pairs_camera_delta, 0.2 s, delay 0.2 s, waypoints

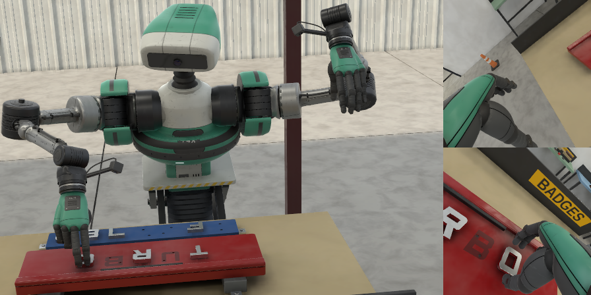R -308 238 1608, 5 94 32, 11 32 -94, 55, tips 15 11 124, 24 81 125, 7 82 125, -10 40 60, -22 40 54. L 291 -112 1769, 4 94 33, -11 -32 94, 96, tips 15 12 123, 21 -106 124, 4 -106 125, -13 -107 122, -28 -104 102. Base. Camera 811, -4 -95 -32

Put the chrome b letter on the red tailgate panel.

R: position x=-11 y=-38 z=+50 rotation rx=-0.4 ry=-0.1 rz=+0.2 grip=+2 thumb thumb_x=+0 thumb_y=+0 thumb_z=+0 index index_x=+0 index_y=+2 index_z=+0 middle middle_x=+0 middle_y=+2 middle_z=+0 ring ring_x=+0 ring_y=+0 ring_z=+5 little little_x=+0 little_y=-1 little_z=+5 | L: position x=+0 y=+0 z=+0 | base forward=+0 left=+0 turn_left=+0.0
